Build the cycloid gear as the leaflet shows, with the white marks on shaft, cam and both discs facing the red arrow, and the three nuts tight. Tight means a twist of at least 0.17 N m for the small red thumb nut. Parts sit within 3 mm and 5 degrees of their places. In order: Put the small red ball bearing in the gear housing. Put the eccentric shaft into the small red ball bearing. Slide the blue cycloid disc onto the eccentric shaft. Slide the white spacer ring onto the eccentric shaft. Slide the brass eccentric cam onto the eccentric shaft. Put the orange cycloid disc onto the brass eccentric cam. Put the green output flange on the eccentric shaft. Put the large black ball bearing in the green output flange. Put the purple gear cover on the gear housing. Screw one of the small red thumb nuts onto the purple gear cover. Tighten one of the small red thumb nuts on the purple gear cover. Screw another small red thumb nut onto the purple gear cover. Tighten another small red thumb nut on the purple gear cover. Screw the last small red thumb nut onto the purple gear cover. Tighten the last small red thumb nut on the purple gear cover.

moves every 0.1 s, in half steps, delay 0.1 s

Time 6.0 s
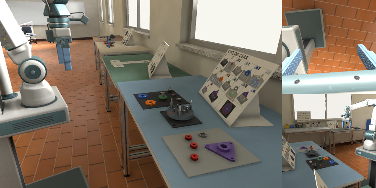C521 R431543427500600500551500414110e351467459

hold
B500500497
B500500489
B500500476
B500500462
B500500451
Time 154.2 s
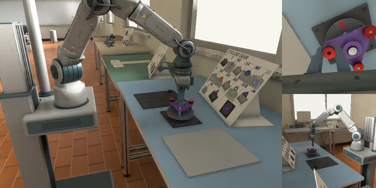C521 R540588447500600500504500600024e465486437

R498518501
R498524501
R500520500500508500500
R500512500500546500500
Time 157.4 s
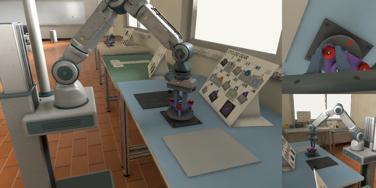C521 R540592447501600501438500579024e477486485

R501500497500620500500
R501500497500618500500
R501500497500612500500
R501500497500574500500
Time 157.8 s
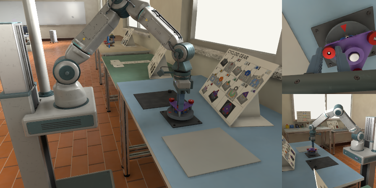C521 R540593447501600501506499600024e479489491

hold
hold
hold
R501500497500500500510
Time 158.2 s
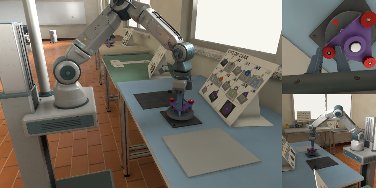C521 R540593447500600500538499592024e480491494

R501500497500500500508
R500500500
hold
R499500503500474500500
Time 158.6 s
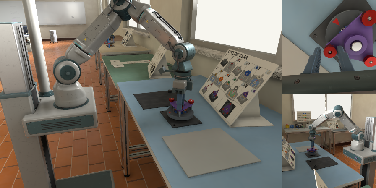C521 R540593447500600500539500592032e480491494

R500500500500430500500
R500500500500396500500
R499500498500382500500
R500500500500380500500
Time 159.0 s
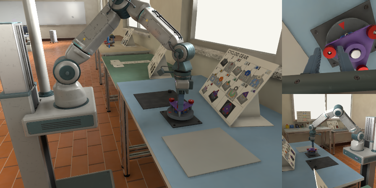C521 R540593447500600500489500599032e478488488

R500500500500380500500
R500500500500382500500
R500500500500382500500
R500500500500382500500
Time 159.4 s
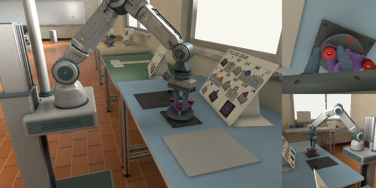C521 R540593447500600500419500559032e476485481

R500500500500382500500
R500500500500380500500
R500500500500380500500
R500500500500382500500
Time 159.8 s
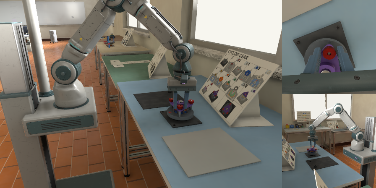C521 R540593447500600500402500480032e474483474

R500500500500382500500
R500500500500382500500
R500500500500380500500
R500500500500380500500
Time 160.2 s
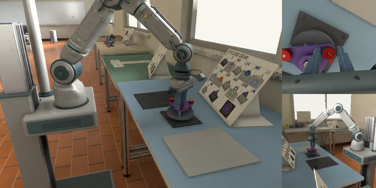C521 R540593447500600500448500415032e472482467

R500500500500380500500
R497500499500382500500
R498500501500382500500
R500500500500382500500
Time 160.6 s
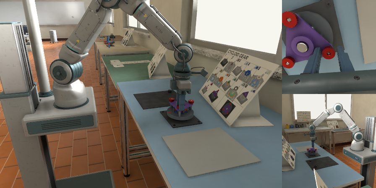C521 R540593447500600500528500404032e471482460

R500500500500382500500
R500500500500382500500
R500500500500380500500
R500500500499380498500
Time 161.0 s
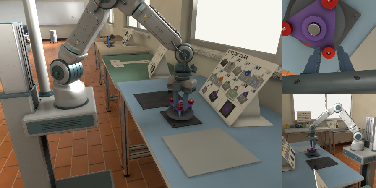C521 R540593447500600500590500456032e469482453

R500500500499380498500e491506456
R498500501500382500500
R500500500500382500500
R500500500500382500500
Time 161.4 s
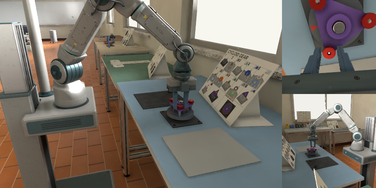C521 R540593447500600500593500536032e468484445

R500500500500380500500
R500500500500380500500
R500500500502382499500
R500500500502406499500
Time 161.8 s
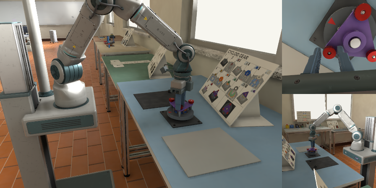C521 R540593447500600500545500589032e467486439

R500500500500450500500
hold
hold
hold
